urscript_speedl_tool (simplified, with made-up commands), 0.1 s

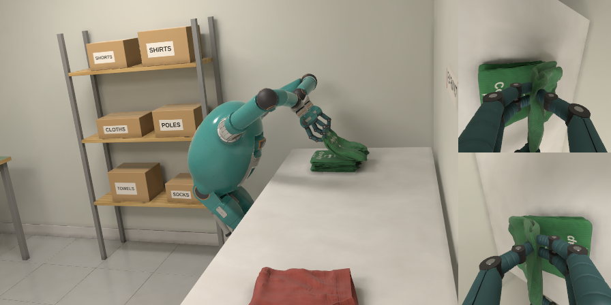R 393 636 2341, 54 82 -19, -77 58 27, 3, tips 0 -10 143, 12 10 144, -12 11 145. L 439 637 2475, 54 82 -19, 77 -57 -28, 2, tips 0 10 143, 12 -9 145, -12 -9 145. Base. Camera 809, -3 27 96, 99 11 0

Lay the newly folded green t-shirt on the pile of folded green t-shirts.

right: speedl(in_tool([0.004, 0.092, 0.032, 0.00, 0.00, 0.00]), a=5)
right: rq_move(255)
right: set_thumb([0.000, 0.000, 0.000])
right: set_index([0.000, 0.000, 0.000])
right: set_middle([0.000, 0.000, 0.000])
left: speedl(in_tool([-0.002, -0.089, 0.015, 0.00, 0.00, 0.00]), a=5)
left: rq_move(255)
left: set_thumb([0.000, 0.000, 0.000])
left: set_index([0.000, 0.000, 0.000])
left: set_middle([0.000, 0.000, 0.000])
set_base([0.000, 0.000, 0.00])
